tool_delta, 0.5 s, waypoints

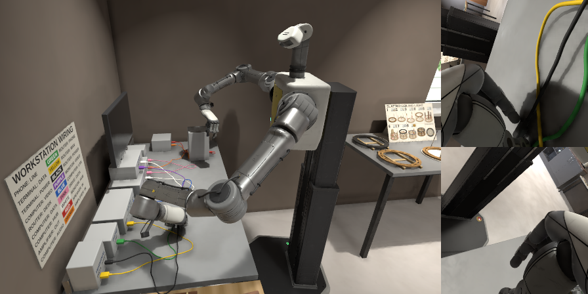R -50 559 1365, -15 98 -14, 69 0 -73, 17, tips 15 27 134, 16 74 135, 7 47 80, -11 44 71. L -173 761 835, -5 84 55, -100 1 -10, 12, tips 15 -31 135, 16 -70 136, 7 -47 80, -11 -43 71. Base. Camera 776, 1 42 91, 100 -1 0

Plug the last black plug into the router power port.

R500500500500500500501t500500500i500500500m500500500r500500499 L501500500500500500488t502489500i501510500m500500500r500500500 B500500500
